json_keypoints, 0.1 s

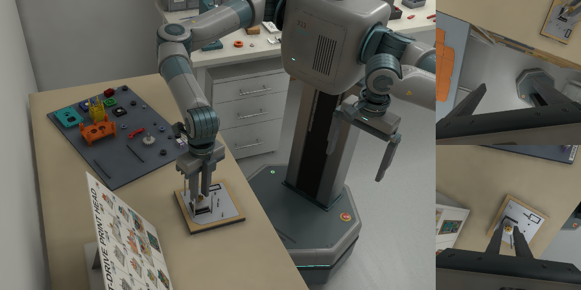R 683 35 72, 0 -1 -100, -99 12 0, 28. L 454 347 251, 0 0 -100, 0 -100 0, 128. Base. Camera 1342 647 1043, -58 -49 -66, -67 74 4
{"right": {"points": [683.5, 36.0, 191.7, 707.0, 31.7, 71.7, 659.8, 37.5, 71.7]}, "left": {"points": [453.9, 347.2, 370.7, 453.7, 273.2, 250.7, 453.5, 421.2, 250.7]}, "base": [0.0, 0.0, 0.000]}

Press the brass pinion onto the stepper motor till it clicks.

{"right": {"points": [683.2, 36.4, 197.0, 706.8, 31.9, 77.1, 659.6, 37.8, 77.0]}, "left": {"points": [453.8, 347.1, 370.7, 453.7, 273.2, 250.6, 453.5, 421.2, 250.7]}}
